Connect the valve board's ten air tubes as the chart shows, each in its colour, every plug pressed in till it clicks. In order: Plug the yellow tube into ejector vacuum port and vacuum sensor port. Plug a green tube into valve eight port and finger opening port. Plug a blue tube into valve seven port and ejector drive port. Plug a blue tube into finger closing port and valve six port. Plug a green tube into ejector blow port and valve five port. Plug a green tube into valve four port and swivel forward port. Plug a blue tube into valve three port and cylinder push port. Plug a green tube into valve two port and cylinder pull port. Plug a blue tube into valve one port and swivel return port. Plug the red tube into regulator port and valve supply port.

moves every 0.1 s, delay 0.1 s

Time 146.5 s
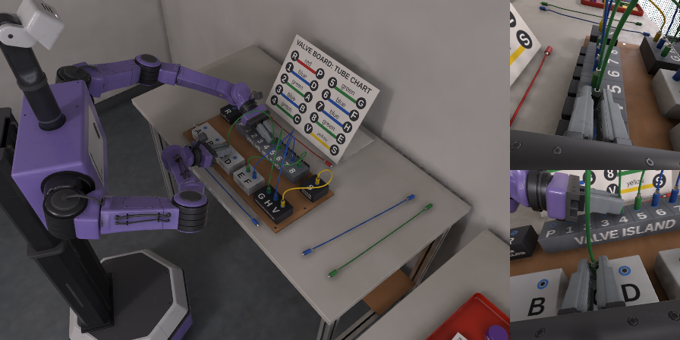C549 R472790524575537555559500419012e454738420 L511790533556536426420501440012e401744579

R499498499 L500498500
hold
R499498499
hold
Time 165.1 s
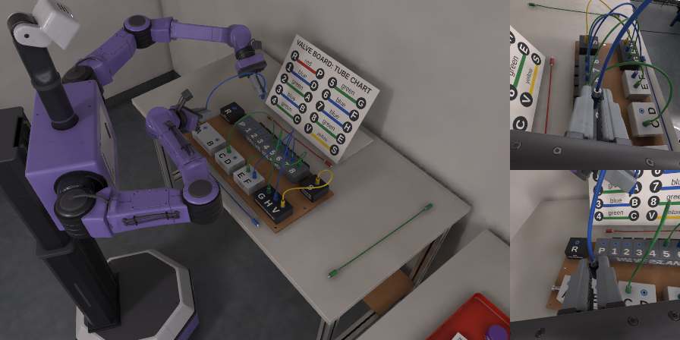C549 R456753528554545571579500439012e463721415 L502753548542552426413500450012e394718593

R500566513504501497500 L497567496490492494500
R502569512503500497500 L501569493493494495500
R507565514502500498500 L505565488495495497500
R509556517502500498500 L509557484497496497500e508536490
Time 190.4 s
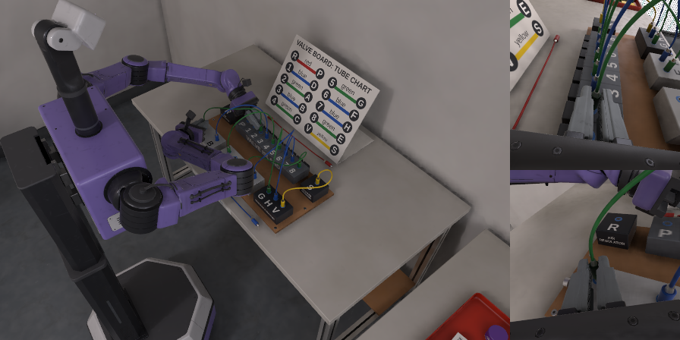C549 R449788555537535586592500460012e482742450 L500787548556538426420500440012e391743575

R500512500 L500513499500501501500
R500514500 L500515499
R500515500 L500518499
hold
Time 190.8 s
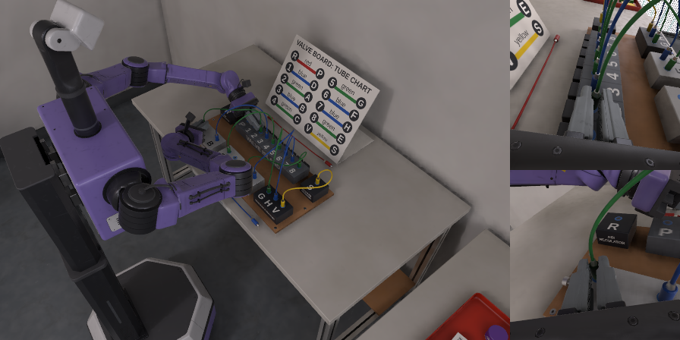C549 R449789555538533586592500460012e482743450 L500788548556537426420501440012e391744574

hold
R500510500 L500512500
hold
hold
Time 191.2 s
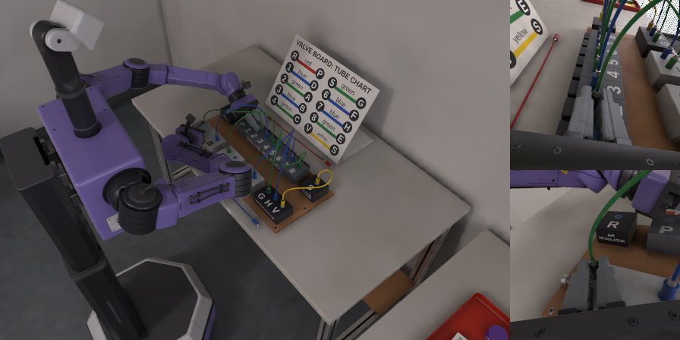C549 R449790555538533586592500460012e482744450 L500790548556536425420501440012e392745574

hold
R500506500 L500507500
R500503500 L500502500
R500500500 L500500500
R499499500 L500498500
R499498500
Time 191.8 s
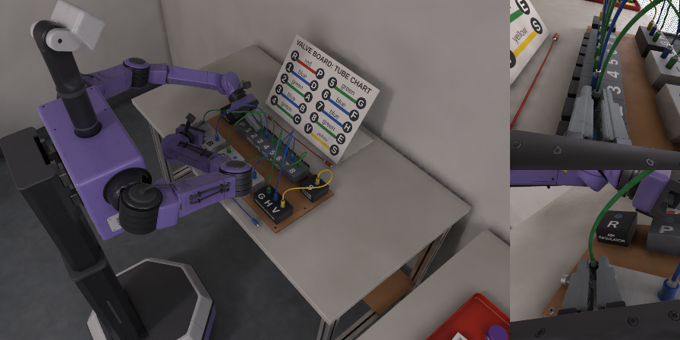C549 R449790555537535586592500460012e482743450 L501790548555537425420500441012e392744574

hold
hold
R499498499
hold
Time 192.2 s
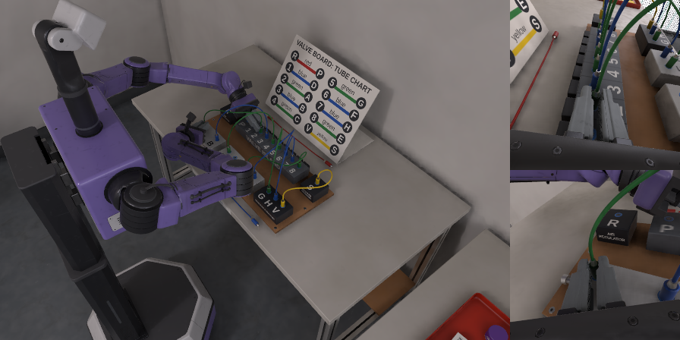C549 R449790555537536585592500460012e482743450 L501790548554538425419499441012e391743575

hold
R499499500 L500499499
R500501500500500500512 L500500499500500500512
hold
hold
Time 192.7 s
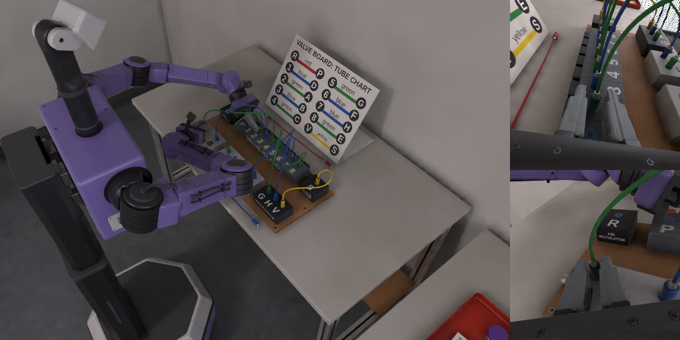C549 R448790556537536586592500460024e482743450 L501789547554538425419500441024e392743574

hold
R500500499 L500501501
R497494492499500500500 L495494507501500501500
R493485484498499501500 L490485513
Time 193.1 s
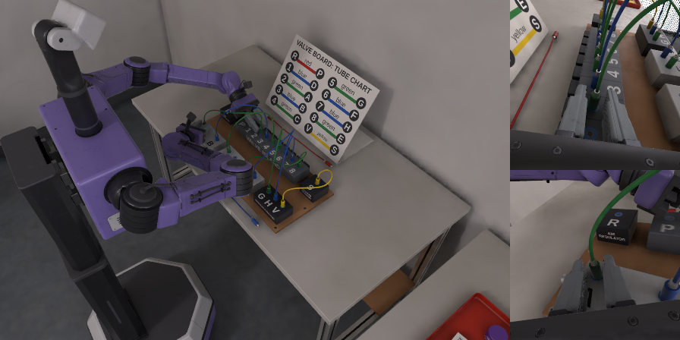C549 R448790555537537585592500460024e482743450 L501789548554539425419499441024e392743574

R491470479495497502500 L487470518504500503500
R491456479493495503500 L486456518506500505500
R493442484490493504500 L489443515509500507500
R495434488487491504500e519457485 L492434510511500508500
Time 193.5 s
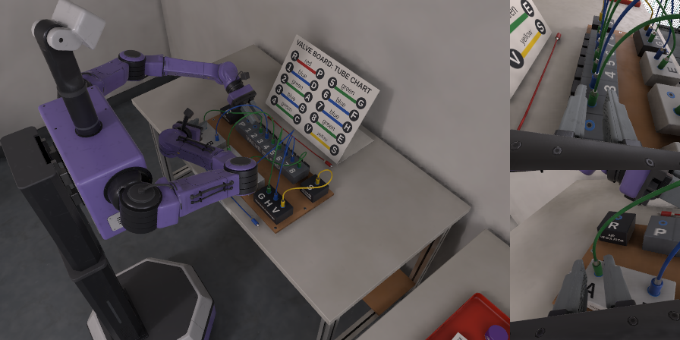C549 R446780550533542584593500463024e487735447 L497779553553544428420499441024e387736579

R498429490484489505500 L493429504513500509500
R502428489482488505500 L493428501514500511500
R507434482480486505500 L488435498516500512500
R512442475479485505500 L483444495517500513500e495446501
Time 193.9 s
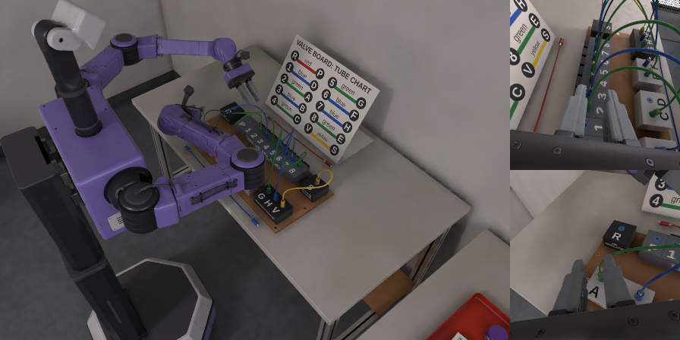C549 R447760546522557579596499474024e492721442 L495759554548559435420499441024e385721582

R517453466478484505500 L477455493518500513500e492451500
R520462460478484504500 L472464492518500514500
R523470454477484503500 L468473491518500514500
R525477451477484502500 L466479491518501514500
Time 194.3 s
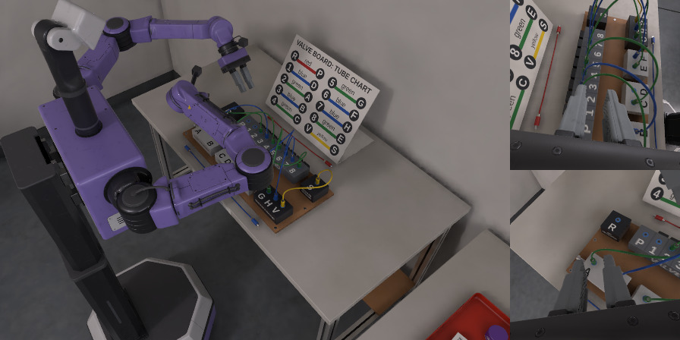C549 R452747536508574567599499489024e496711431 L487746552539575447420499440024e382708582

R528483448476484501500 L464485490519501514500
R529487445476484501500 L462489490519501514500
R531491442476485500500e503484463 L460493489519500514500
R531494440477485499500 L459496489518500514500
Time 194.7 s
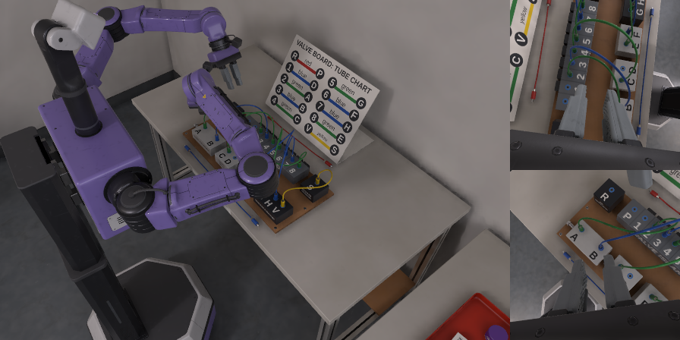C549 R460743520499588548600499505024e498705419 L477742549527589463420500441024e378699581

R532498439476485498500 L458499489518500514500
R532500438476484497500 L458501489518500514500
R533503438476484496500 L457504489518500514500
R533506438477485495500 L457507488518500515500
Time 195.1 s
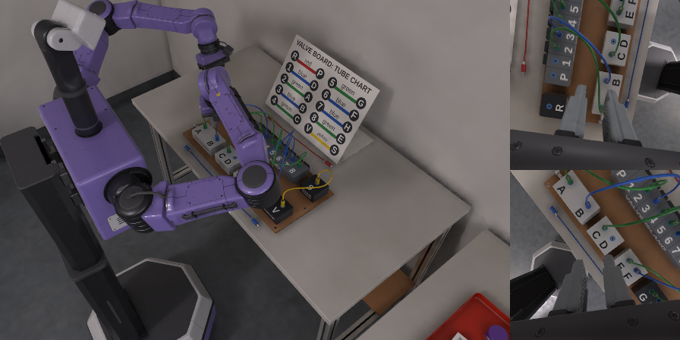C549 R470743502496596526598499520024e497701409 L464742546515597480420500440024e375692579

R533509438477485494500 L457510488518500515500
R532513438477485493500 L458514488518501515500
R532519439477485492500 L458519488519501515500
R532525440477485492500 L459525489518501514500
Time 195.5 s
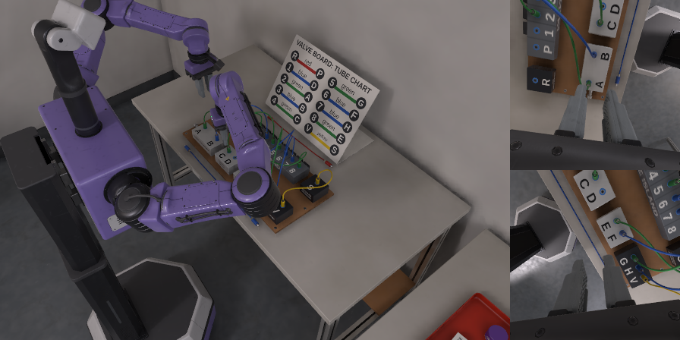C549 R479746484500600504593499535024e496696400 L452745543501600498420500440024e374687577

R531534442478485491500 L460535490518500514500
R530543445479486490500 L462544490517500513500
R525555452481487490500e501509489 L468555492516500512500
R521564460484489491500 L473564493514500511500
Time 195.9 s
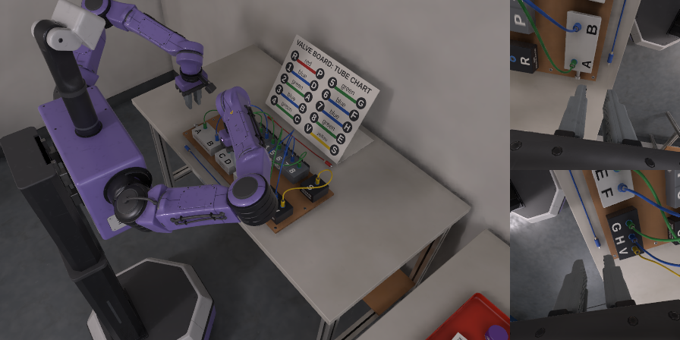C549 R487757468510598484587499549024e494695395 L440757540488598516420500440024e378685575

R517571469486491492500 L479570495511500509500
R514573475489492493500 L483573496509500507500
R511570480491493494500 L486570496508500506500
R507564483493494495500 L488564496506500505500
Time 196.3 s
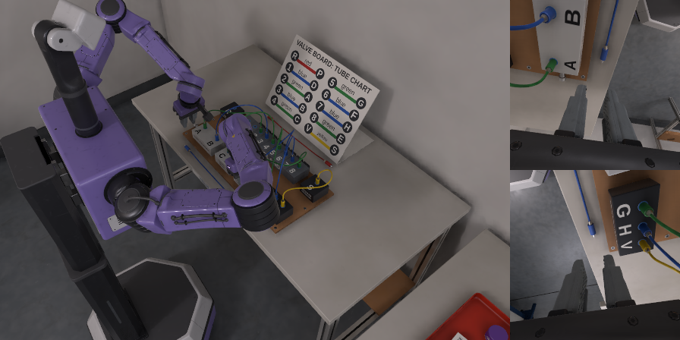C549 R492778460519594472583500556024e496702396 L435778539479594527420500440024e389690573

R505554488495495496500 L491553497505501503500
R503543491 L494542498
R502528495 L497528499
R500515498 L499515499500500500500
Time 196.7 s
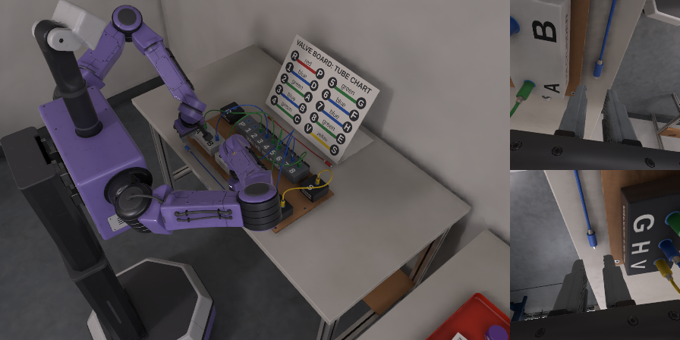C549 R494793457523592469580500560024e498707399 L433792538476592531420500440024e397696572

hold
hold
hold
hold
R500509500500499500500 L499509501500501500500
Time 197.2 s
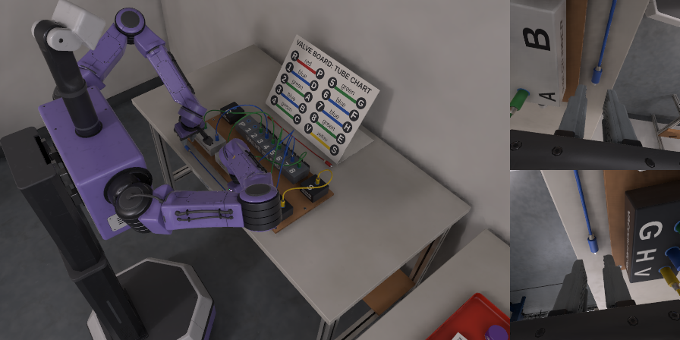C549 R494794456523592469580500560024e498708399 L433794538476592531420500440024e397697572

R500517500499498500500 L498518501
R500525500 L498526501501502500500
R500529501499498500500 L498530501
R499527501 L499528501500502500500
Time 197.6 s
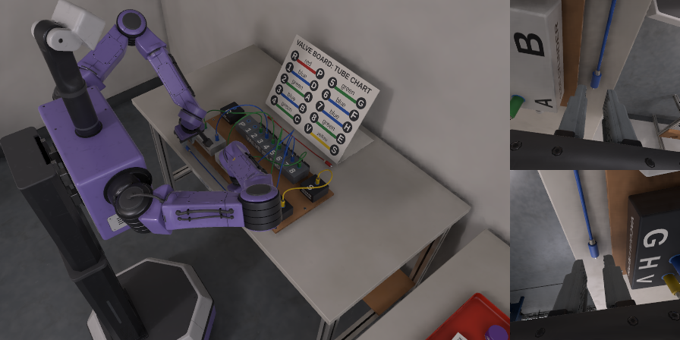C549 R494799456524592469579500561024e499710402 L432798538477592532419500441024e399701572

R499523501e502516506 L499523501
R499515500 L499515500
hold
hold
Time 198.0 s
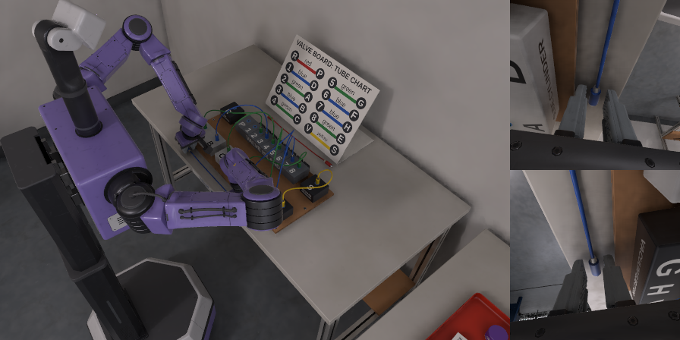C549 R493805457524592469579501562024e499714403 L432805538477592532419500442024e401704572

hold
hold
R500501500500500500477 L501501500500500500477
hold
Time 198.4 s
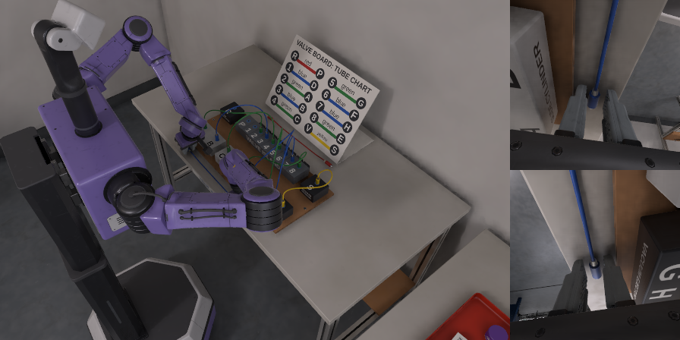C549 R493805457524592469579500562023e499714403 L432805538477592532418500442022e401704572

hold
hold
R500500499 L500499501
R500491500 L501490501
R500479500500501501500 L501479501500500499500
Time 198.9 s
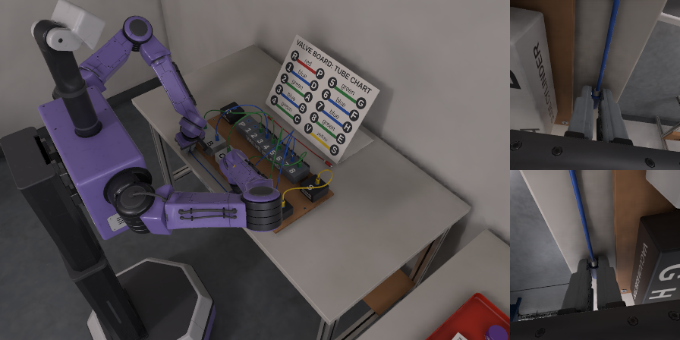C549 R493805457524592469579500562012e499714403 L432805538477592532418500442012e401704572

R500462501500503500500 L502462501499500499500
R499449502500506500500 L502449500498500498500
R498438504501510500500 L503438502496500497500
R497431506501515501500 L505431502494500496500
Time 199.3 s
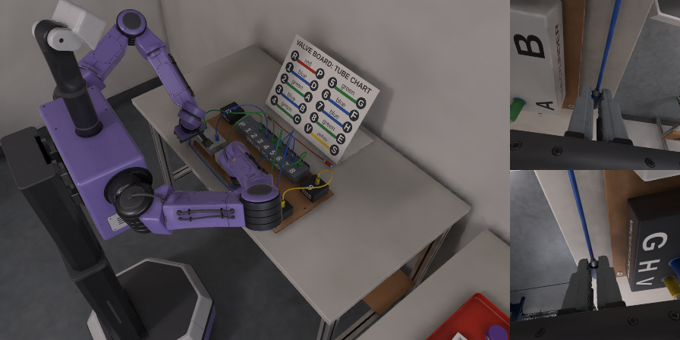C549 R493793457523592469581500558012e498708400 L433793539479593530418501442012e395696573

R497427508501519501500 L508427504492500495500
R496426510502523502500 L510426504490500493500e451477509
R495429512502525502500 L511428504489499492500
R494434513503526502500 L512433505488499492500
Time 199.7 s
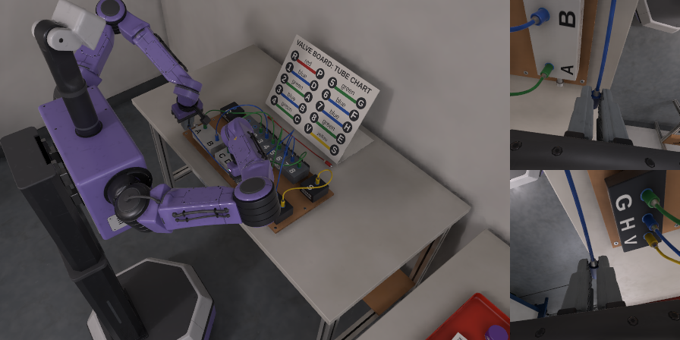C549 R493772460515593467591500540012e496699398 L435771540485597522418501442012e381688576

R494442515504526502500e495485502 L514442506487500491500
R494450517505526501500 L517450508487500491500
R493459519507526501500 L520459509487500491500
R492466521508526501500 L522465510487500491500
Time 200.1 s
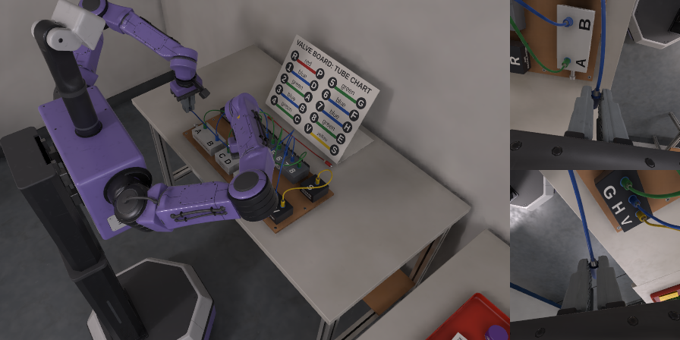C549 R491756465505595469599500515012e494694399 L440755542494599509419500442012e371687577

R491473523509526501500 L524471510486500490500
R491477524510525500500 L525476510486500489500
R490481526511524499500 L527480511485499489500
R489483527512524498500 L528484512485499489500
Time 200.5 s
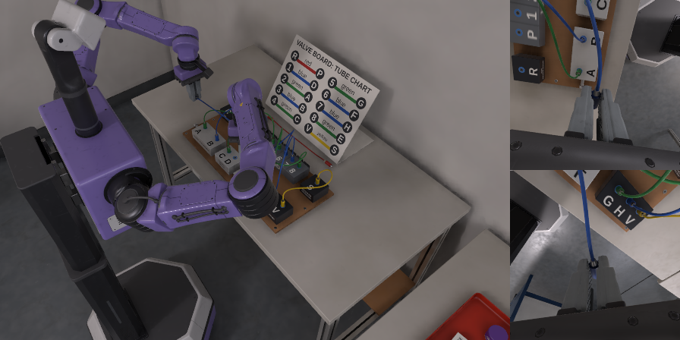C549 R488748471498597477599499489012e495695400 L447747544504600494419500442012e367689579

R488487528513523498500 L529487513485499489500
R488489528514523497500 L530489513485500489500
R488491529515522496500 L531491513486500489500
R488493529516521494500 L531493513485500489500
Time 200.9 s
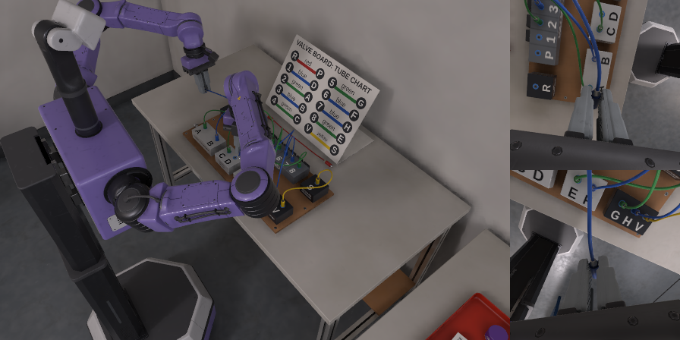C549 R485744480498600491594499466012e496697402 L456744548515597479419500441012e367693581

R487495530517520493500 L531496513485499488500
R487497530517519492500 L532497514485499488500
R486499530517518490500 L532499514485499488500
R487500530518517489500 L532500514485500488500
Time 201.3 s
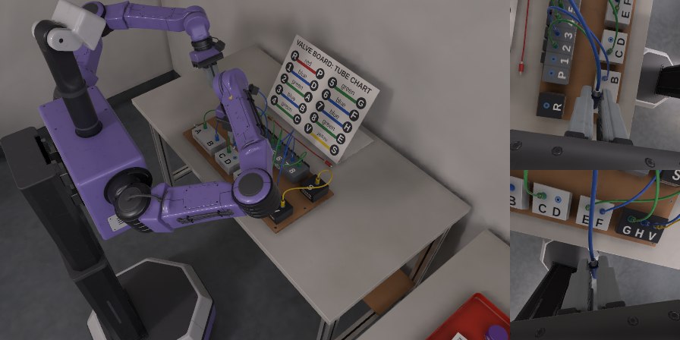C549 R481743489506600507585499448012e497699403 L465742552525590465419500441012e368698582

R487502530518515487500 L532502513485500488500
R487503529519514487500 L531504513485500488500
R487505528519513486500 L530506513486499488500
R487507527519512485500e501504519 L528508513486499489500
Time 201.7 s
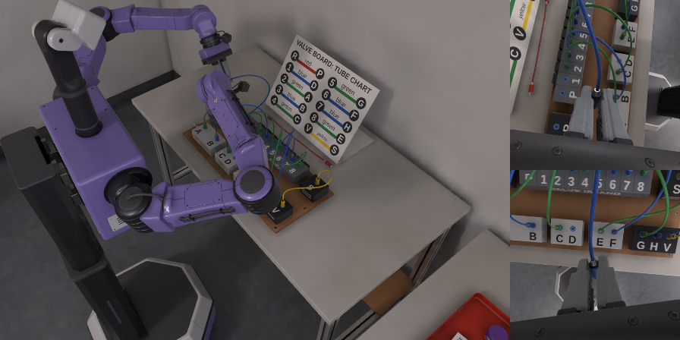C549 R478744497521595523576499435012e497700407 L475743555535580452419500441012e372703583

R487509526518511484500e500503524 L527511512486499489500
R487512525518510483500 L526513511486499489500
R488515524518509482500 L525517510486499489500
R489520522518508481500 L523521510486499489500
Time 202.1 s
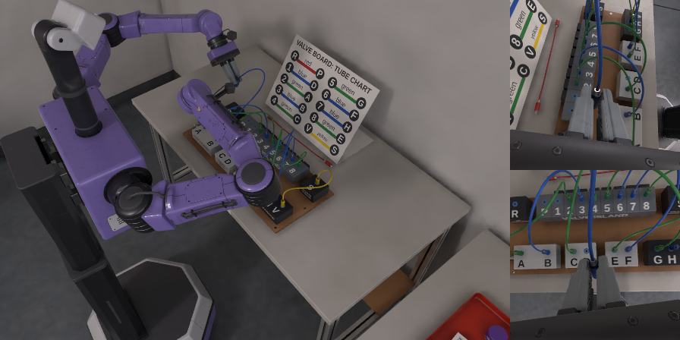C549 R474747505540584536568499427012e497701414 L483747559543568441420500441012e375709584

R490525519518507481500 L521526509487500490500
R491531517518506480500 L518533508487500490500
R492542513517504480500 L514544506488500491500
R494552509516504480500 L510555504488499491500
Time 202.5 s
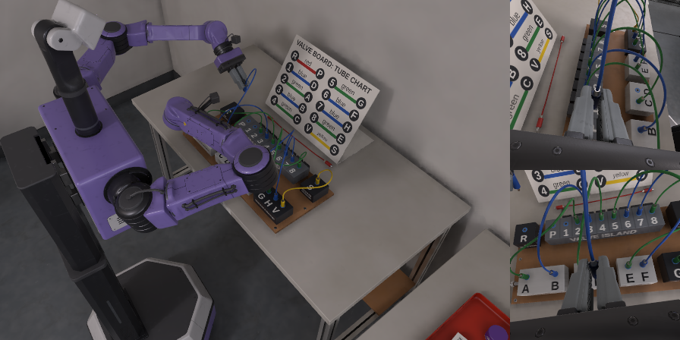C549 R472756510558567546562499422012e495701425 L488755561549555433419500441012e379718583

R498562506515503481500 L507564501489499492500
R502566505514502483500 L506568497490499492500
R508564507512501485500 L508565491492499493500
R513557509510500487500 L510558486493499494500
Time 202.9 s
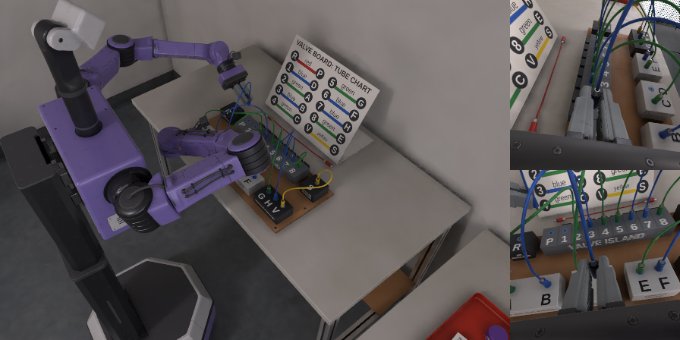C549 R472774513570548552560499420012e491705440 L491774561554543427420500440012e382730582

R517544511507500491500 L513545482
R518532512505500494500 L513532481497500498500
R514519509 L510519486
L506509491
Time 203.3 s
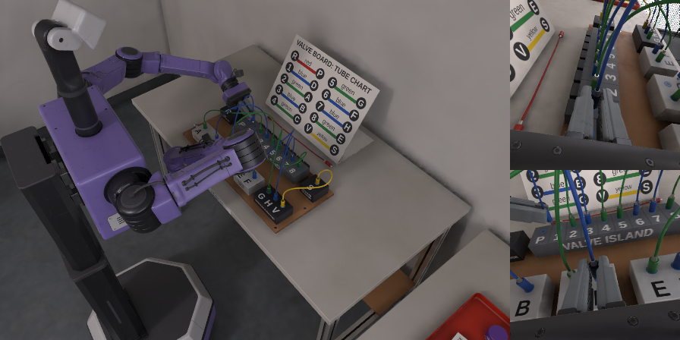C549 R477786516574538555560500420012e489712447 L494786556555538426420500440012e386738579

hold
hold
hold
hold
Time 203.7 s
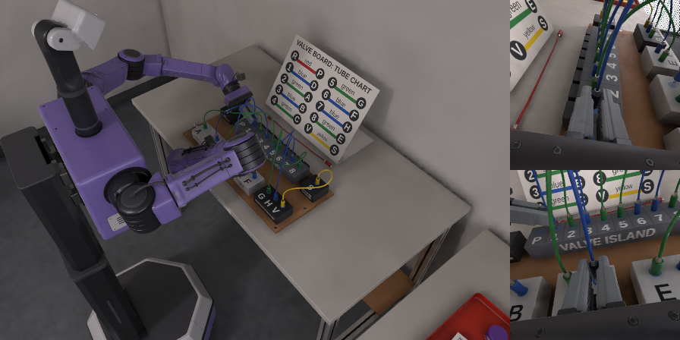C549 R477787517574538555560500420012e489713447 L495787555555538426420500440012e387739578

hold
R500500501 L500500499499500499500
R500501502 L500500499498500498500
R499502502 L500501499
R500504501 L500503499
R500505500 L500505499
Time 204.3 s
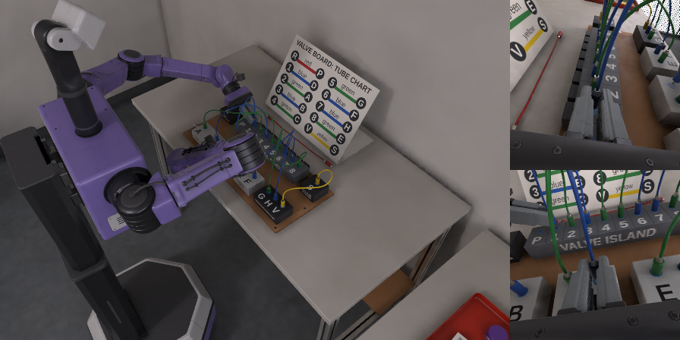C549 R477787517574538555560500420012e489714447 L495787555556536425420500440012e387739578

R500506500 L500506499
R500507500 L500507500
R500508500 L500508500
R500509500499500501500 L499511500
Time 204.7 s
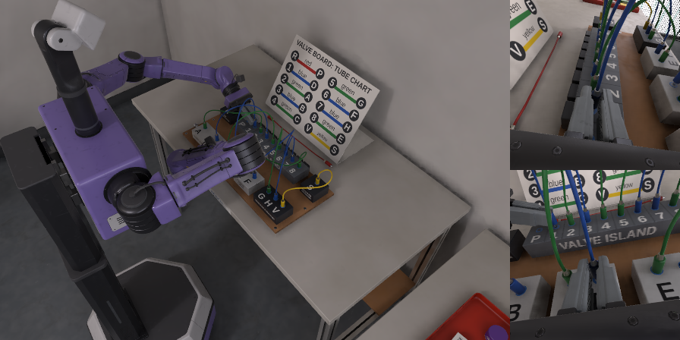C549 R477788517574538555560500420012e488715448 L495788555556536425420501440012e387740577

R500510500 L499513500
R500512500 L500515500
R500513500 L500517500
R500513501 L500517500
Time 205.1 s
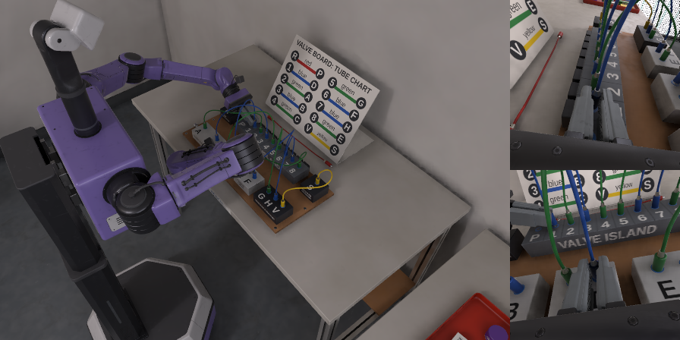C549 R477789517575536555559500420012e488716449 L495789555557534425420501440012e388742577

hold
hold
hold
hold
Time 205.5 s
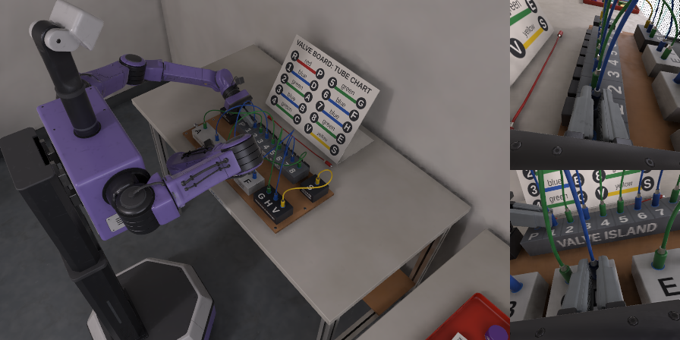C549 R477790517575536555559500419012e488716449 L495790555557534425420501440012e389742576

R500505501 L500507500
R500502500 L500503499
R499500500 L500500499
R499498500 L500498500
hold
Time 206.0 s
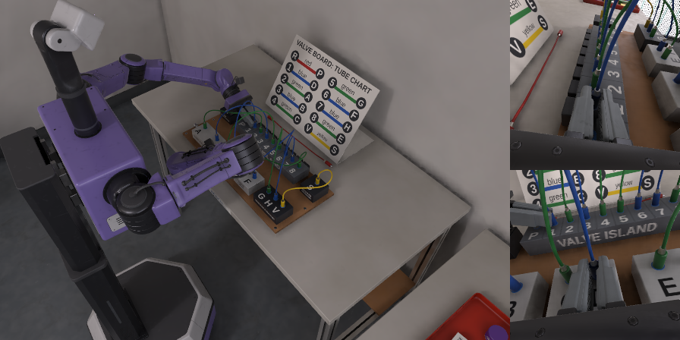C549 R477790517575538555559500420012e488716448 L495790555556535425420500440012e388742577

L499498500
R499498500
hold
hold
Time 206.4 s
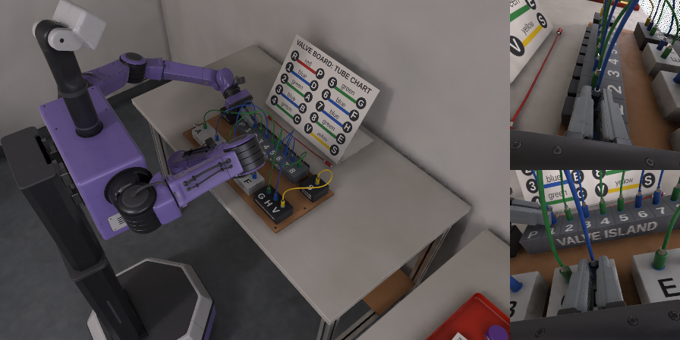C549 R477790517574539555560499420012e489716447 L495790555556536425420500440012e388741577

R499499500 L499499500
R499500500500500500512 L500501500500500500512
hold
R500501500
hold
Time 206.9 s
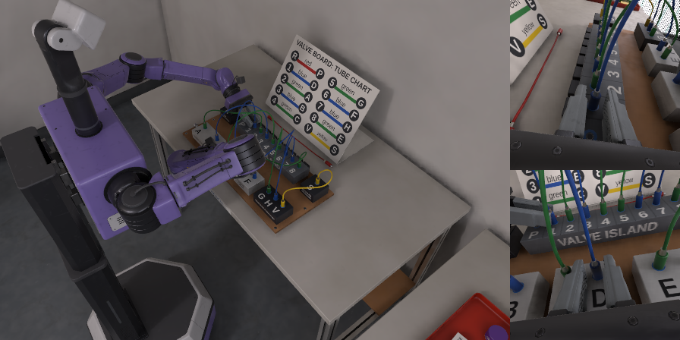C549 R477790517574539555560500420024e489716447 L495790555556536425420500440024e388741577

R500501499 L500500501
R494494495 L495494506
R488486490499500501500 L490485512501500500500
R484471487498499502500 L486471517502499501500
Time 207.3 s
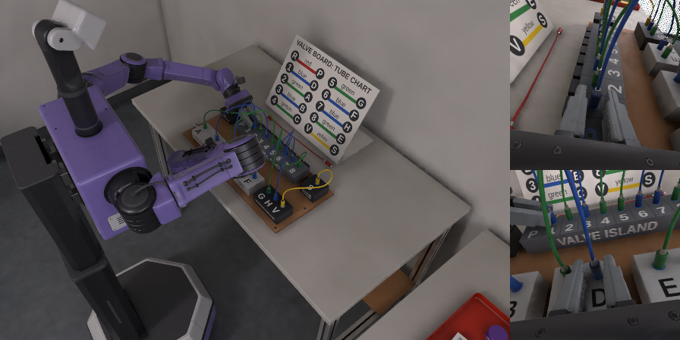C549 R477790516574539555560500420024e489715448 L495790556556536425420500440024e387741578

R485458486496499504500 L486457517503500502500
R491445488495498506500 L488444514504500503500
R497436491493497508500 L492434509505500504500
R504431494492496510500 L495430505507500505500
